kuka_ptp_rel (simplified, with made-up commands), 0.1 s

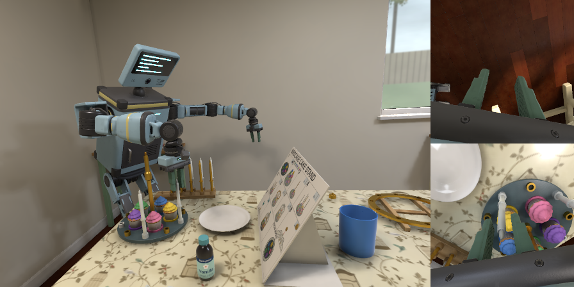R joints 115 29 -100 62 -83 83 35, 630 -248 166, -2 1 -100, -5 -100 -1, 26. L joints 106 79 -89 62 88 -77 -107, 448 708 152, 8 9 -99, 100 -1 8, 40. Torso joints 433. Base. Camera 1247 -778 470, -61 77 -19, 79 61 -6

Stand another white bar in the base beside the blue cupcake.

R: PTP_REL {A1 1.57, A2 0.03, A3 0.57, A4 0.26, A5 0.57, A6 1.80, A7 0.24}
L: PTP_REL {A1 0.00, A2 -0.04, A3 0.00, A4 -0.05, A5 0.00, A6 0.00, A7 -0.01}
